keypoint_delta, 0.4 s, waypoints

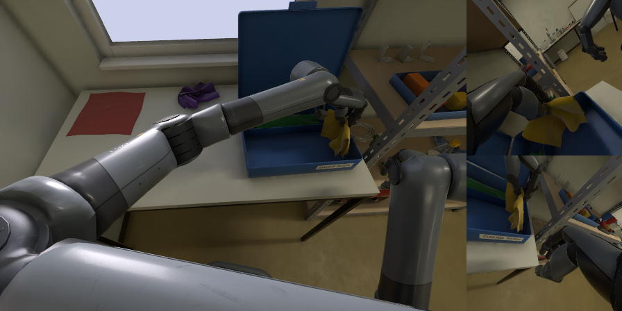R 400 461 238, 1 100 0, 52 0 86, 24, tips 17 27 123, 25 67 125, 6 68 125, -14 67 121. L 349 448 425, 33 94 2, -94 33 -6, 0, tips 16 -36 125, 24 -52 125, 6 -52 126, -13 -48 121. Base. Head 10 56. Camera 1396, 0 83 56, 100 0 0

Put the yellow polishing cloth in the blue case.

R500500500502500504497500496t500500500i500500500m500500500r500500500 L513515500501499500501499500t504469487i499515493m500512494r500500500 B500500500
